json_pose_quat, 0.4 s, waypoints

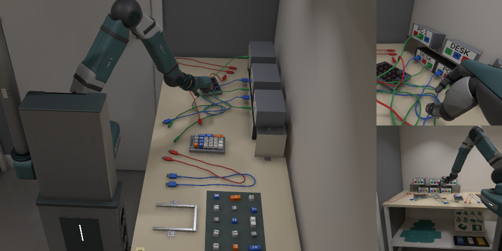R 457 -394 111, 44 -5 -89, 31 -93 20, 15, tips 15 26 124, 15 68 126, 7 44 74. Base. Camera -1203 -419 1184, 80 4 -60, 5 -100 0
{"arm": {"position": [0.457, -0.394, 0.111], "rotation": [0.065, 0.957, 0.176, 0.220], "gripper": 0.015, "thumb": [0.015, 0.026, 0.124], "index": [0.015, 0.068, 0.126], "middle": [0.007, 0.044, 0.074]}, "base": [0.000, 0.000, 0.000]}

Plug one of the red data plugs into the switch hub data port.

{"arm": {"position": [0.380, -0.368, 0.066], "rotation": [0.015, 0.942, -0.020, 0.336], "thumb": [0.016, 0.025, 0.125], "index": [0.015, 0.068, 0.125]}}
